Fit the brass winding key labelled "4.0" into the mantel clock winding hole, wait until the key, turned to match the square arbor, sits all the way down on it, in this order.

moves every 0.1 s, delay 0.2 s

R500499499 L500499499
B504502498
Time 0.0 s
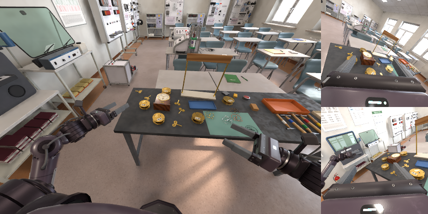C544 R561587303427507568568524570110e592617192 L449594351559508580576462448110e412624230

B513506494
B525512488
B536517482
L498503505 B545521478
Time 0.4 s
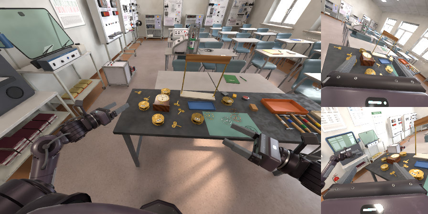C544 R561587304427507568568523570110e593617194 L449593352559508580577462448110e412624230

R498501503 B550524476
B552524475
B550523476
B544520479
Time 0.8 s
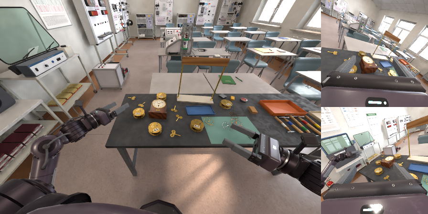C544 R561587303427507568568524570110e594617190 L449594351559508580576462448110e413624226

B535517483
B524512488
B512506494
hold
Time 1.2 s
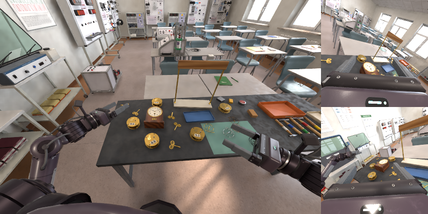C545 R560587302427507568568524570110e593617190 L449594350559509580576462448110e413623226

hold
hold
hold
hold
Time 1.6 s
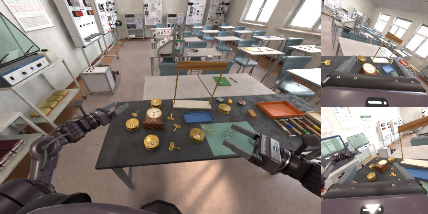C544 R560587303427507568568524570110e592617193 L449593351559508580576462448110e412624230

hold
hold
hold
hold
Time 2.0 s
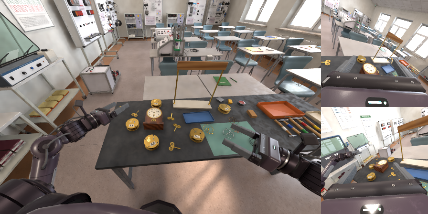C544 R560587303427507568568524570110e592617192 L449594351559508580576462448110e412624230

R499500500500500500460 L500500499500500500460
R495503503499499497460 L502500500498501500460
R489506505498497494460 L505500501495503500460
R484511508497495491500 L509501501491505499500
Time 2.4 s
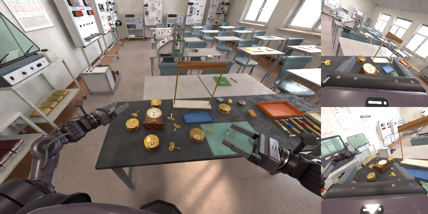C544 R560587304427508568568524570110e592617193 L449594351559509580576462448110e412624230

R481516510495494488500 L511502500487506499500
R481518510494494486460 L512502500485507500460
R482519509495494485460 L512502499485507500460
R484521508495493485471 L511502499485507499461
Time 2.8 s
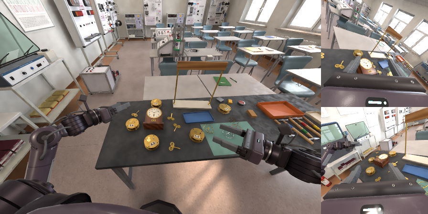C544 R553593308424523561565518574074e601613199 L454595352565520573572453449076e405621237

R486521506494493485500 L511502498485507499500
R487521506494493485500 L511503498485508500500e477477528
R487522506494493485500e515482536 L512503497485508500500e474470525
R488522506495494485500e512481537 L512503497485507499500e478470525
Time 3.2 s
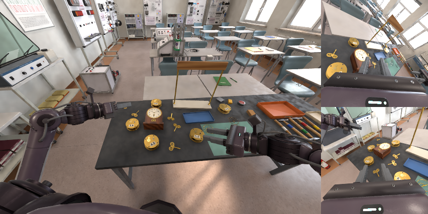C544 R546603312426546550560510579038e612604211 L459596351573535559566441454030e395614250

R489522505495494485500e507483538 L511502497485507499500e481469524
R490523505494493485500e501486540 L512502497485508499500e481466524
R490524505494493485500e497488542 L512503497485508499500e487468525
R490525505494493485500e495488541 L512503497485507500500e494474526
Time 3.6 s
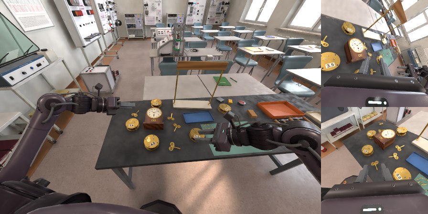C544 R541613315435566538553504585038e618596227 L464598351579546540561430462030e386601260

R490525504495493485500e493486540 L513502496485507500500e497474526
R490527504495493485500e490484540 L514502496486507499500e499474526
R490529504494493485500e487484540 L514503496486507499500e505481527
R490531505494493485500e483484540 L515504496485507499500e512490530
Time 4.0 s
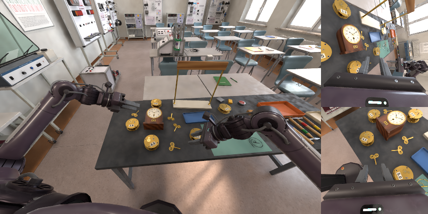C544 R536625317448582525544501590038e616590244 L470599349583553519557422473030e382588271

R489534505495494486500e480485537 L518504497485507499500e517496532
R489535504496495489500e482488530 L519504497487507500500e519498530
R490533504497497492500e484490523 L519503496489506500500e518497526
R493525502499498496500e490492514 L516503496492504500500e515498519
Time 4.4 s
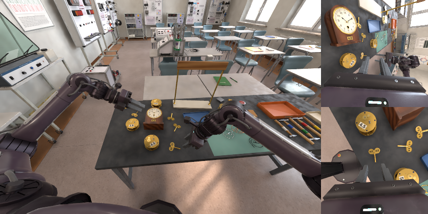C544 R531639320466593513535500594038e609584261 L477601349584554498553417486030e386582283

R495516500e496493507 L512502497495503500500e511499513
R498507499e499496503 L506501497
hold
R500499499 L501499498500500500500
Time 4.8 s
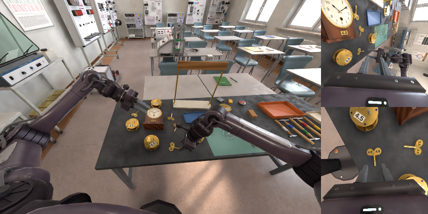C544 R528650321471595510532500595038e605580267 L483603348584553487553415492030e392581291

hold
hold
hold
R501499498 L501498498
L501498497
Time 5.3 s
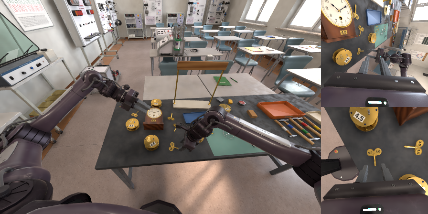C544 R528650322470595510532500595038e605580268 L483603348584553487553415492030e392581291

R501499498
hold
hold
R500505500
R499512501
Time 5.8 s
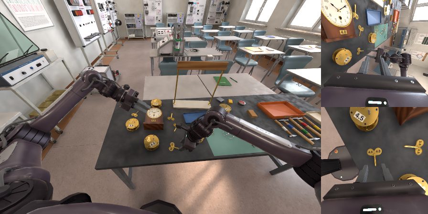C544 R528650321470595510532500595038e605580267 L483603347584553487553415492030e392581291

R497517501
R496519501500499500500
R497515501
R498509501
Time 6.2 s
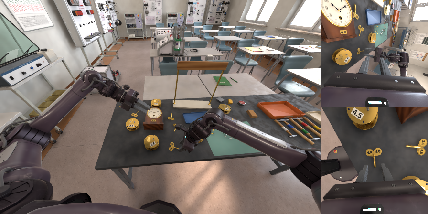C544 R527655322470595510532500595038e604582268 L483603347584553487553415492030e392581291

R499504499
R500501498
hold
hold
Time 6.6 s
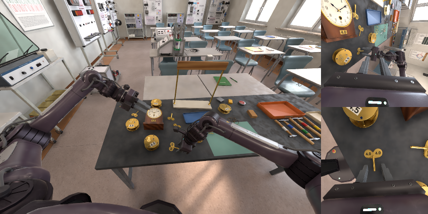C544 R526660323470595510532500595038e602584268 L483603347584553487553415492030e392581291

R501499499500500500462
hold
hold
R500499499
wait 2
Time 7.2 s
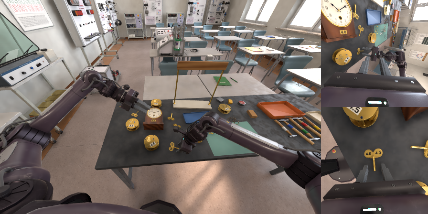C544 R526660323470595509532500595030e602584268 L483603347584553487553415492030e392581291

hold
hold
R501498499
R501491499
R500482500501500501500
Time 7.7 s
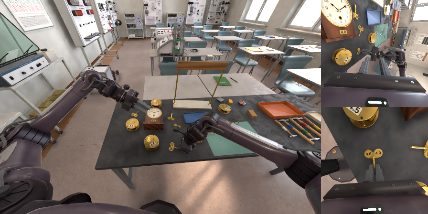C544 R526659323470595509532500595006e602584268 L483603347584553487553415492030e392581291

R499470503501499504500
R498459507501498507500
R496457511501496511500
R493461514501495515500
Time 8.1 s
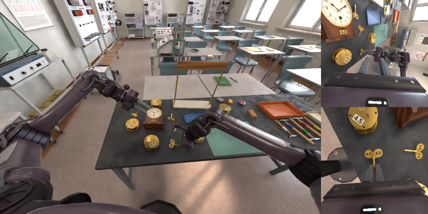C544 R526649324466594510531500595006e604581268 L483603347584553487552415492030e392581291

R492467516502495517500
R492472517502495517500 L502500499
R491476517502495516500 L507502498e502499503
R489479518502495516500 L513506497e501497502
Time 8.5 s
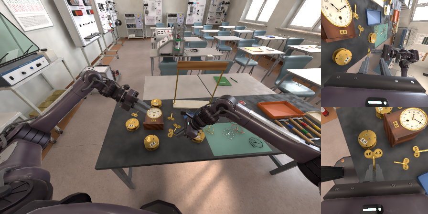C544 R522633331446584509523504597006e606577267 L483603347584553487553415492030e392581291

R488483517502496515500 L521512495e503498504
R488485516502496513500 L528517495e508504506
R490490512501497510500 L531519494
R492493508501498506500 L529518494
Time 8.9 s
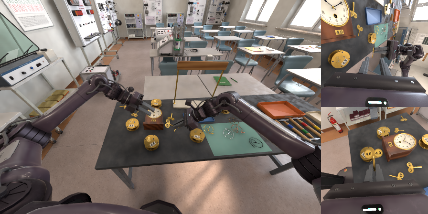C544 R517625339428569507515506599006e605578269 L490607346584553487553415492030e392580292

R495496504 L524514495
L519511496
L514508496
L510505497
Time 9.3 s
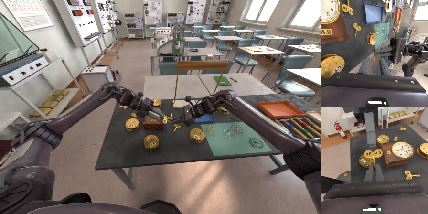C545 R514622343422563505511506599006e601579271 L502615344584553487553415492030e397585294

R501499499500500501500 L507503498
L505502498
hold
hold
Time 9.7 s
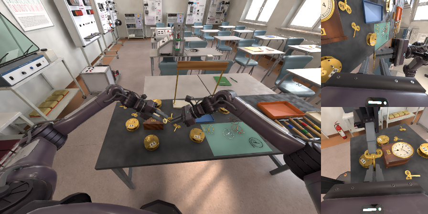C544 R514622343422562505512506599006e601579271 L506617344584553487553415492030e399587296

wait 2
L500500499500500499470
hold
L501499499500500500500
hold
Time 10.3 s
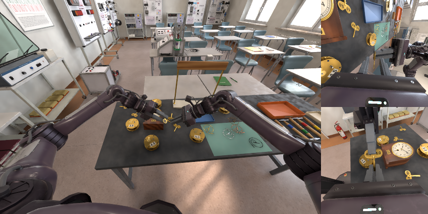C544 R514622343422562505512506599006e601579271 L506617344584553487552415492030e399587296

hold
L500499498
hold
hold
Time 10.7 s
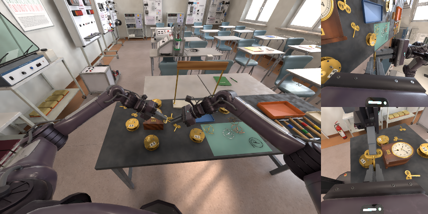C544 R514622343422562505512506599006e601579271 L506617344584553487552415492002e400587296

hold
hold
R501500498500500500522
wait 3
R500499499
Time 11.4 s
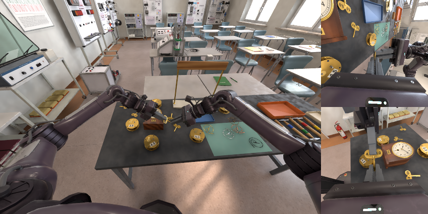C544 R514622343422562505511506599010e601579271 L506617344584553487552415492001e400587296

hold
R504496499 L498498500500500501500
R510491498 L493496503500500503500
R516488498501502497500 L489494507501499508500
